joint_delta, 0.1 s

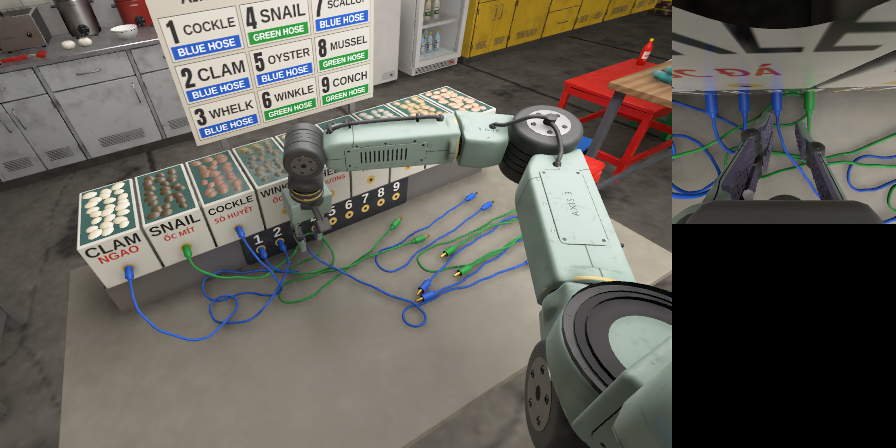R joints 44 102 -89 106 90 -83 65, 758 81 69, 22 -1 -98, -4 -100 1, 29. Torso joints 621. Base. Camera 213 266 608, 68 -31 -67, -47 -88 -6

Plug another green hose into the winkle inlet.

R556521517521534474595500 B500500500
